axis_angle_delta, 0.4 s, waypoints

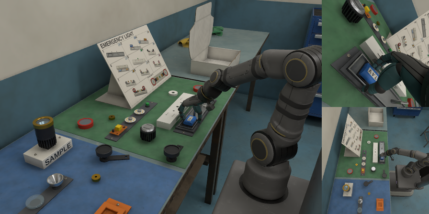R 366 -142 808, 0 -16 -99, 100 -2 1, 50, tips 12 4 104, 19 65 105, 5 69 105. Base. Camera 59 757 1357, 38 -80 -47, -90 -44 1

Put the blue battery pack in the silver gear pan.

position: 1.2 0.8 3.9; rotation: 0.94 0.35 0.02 0.7; gripper: 5.1; thumb: 0.0 0.4 0.0; index: 0.1 1.1 0.0; middle: 0.0 -0.1 0.0
base: 0.0 0.0 0.0
